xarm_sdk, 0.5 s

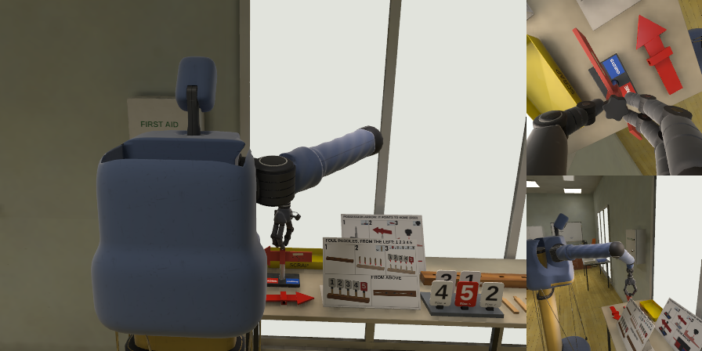R 731 -276 205, -1 1 -100, -84 54 1, 29, tips 0 -27 176, 15 25 178, -15 25 178. Base. Camera -1218 -273 1040, 97 5 -25, 5 -100 1
arm.set_servo_cartesian([731.5, -275.9, 204.9, 179.6, 0.1, -122.3])
arm.set_gripper_position(165)
arm.move_thumb(0.0, -26.8, 176.2)
arm.move_index(15.2, 25.1, 177.8)
arm.move_middle(-15.2, 25.1, 178.0)
base.move(0.0, 0.0, 0.0)

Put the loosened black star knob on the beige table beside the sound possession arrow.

arm.set_servo_cartesian([732.1, -271.7, 205.4, 179.8, 0.2, -67.5])
arm.set_gripper_position(83)
arm.move_thumb(0.0, -14.3, 171.9)
arm.move_index(15.2, 15.6, 174.6)
arm.move_middle(-15.2, 15.6, 175.4)
base.move(0.1, 0.0, 0.0)
